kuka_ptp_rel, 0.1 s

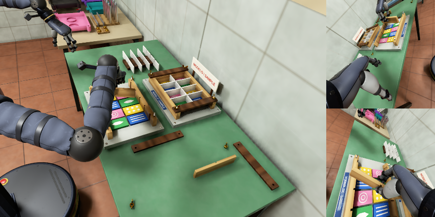R joints 76 53 -71 111 82 -64 5, 521 -149 152, 0 0 -100, 63 78 -1, 7, tips 15 35 124, 25 56 126, 7 58 125, -10 43 56, -22 42 51. L joints 119 77 -117 117 108 -52 -21, 460 270 173, 1 0 -100, -57 82 -1, 96, tips 15 9 124, 24 -102 125, 6 -102 125, -10 -41 66, -21 -39 60. Torso joints 658. Base. Camera 181 -884 801, 48 55 -68, 80 -59 9

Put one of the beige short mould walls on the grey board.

R: PTP_REL {A1 0.29, A2 -3.58, A3 -0.55, A4 -3.81, A5 2.14, A6 0.19, A7 -5.14}
R: GRIP(0.0)
L: PTP_REL {A1 0.06, A2 0.00, A3 0.03, A4 0.00, A5 0.03, A6 -0.07, A7 0.03}
